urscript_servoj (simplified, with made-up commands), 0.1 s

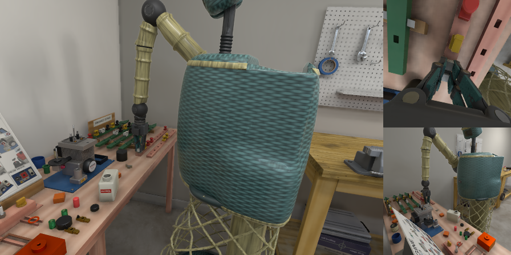R joints 137 -7 5 130 17 -6 70, 537 -157 43, 0 -1 -100, -98 -21 0, 15. Torso joints 651. Base. Camera -151 749 529, 36 -88 -29, -91 -40 7
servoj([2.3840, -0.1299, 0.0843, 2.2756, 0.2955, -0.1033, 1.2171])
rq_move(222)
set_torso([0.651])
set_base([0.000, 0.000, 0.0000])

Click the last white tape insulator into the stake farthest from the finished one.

servoj([2.4415, -0.1347, 0.0826, 2.2892, 0.2977, -0.1469, 1.2161])
rq_move(255)
set_base([0.000, 0.000, -0.0002])
